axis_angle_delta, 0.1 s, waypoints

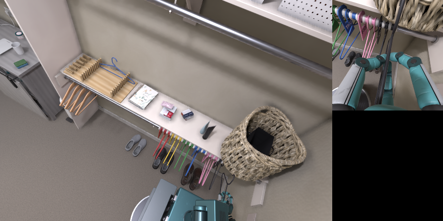R 272 297 1031, -4 87 -49, 96 -11 -27, 3, tips 0 -6 152, 10 6 153, -11 6 153. Base. Camera -161 -130 2320, -13 54 -83, 90 42 14

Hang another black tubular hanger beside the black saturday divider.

position: 0.0 1.8 -6.6; rotation: 1.00 0.04 0.01 3.8; gripper: 0.5; thumb: 0.0 -0.2 -0.1; index: 0.1 0.1 -0.1; middle: 0.1 0.0 0.0
base: 0.0 0.0 0.0
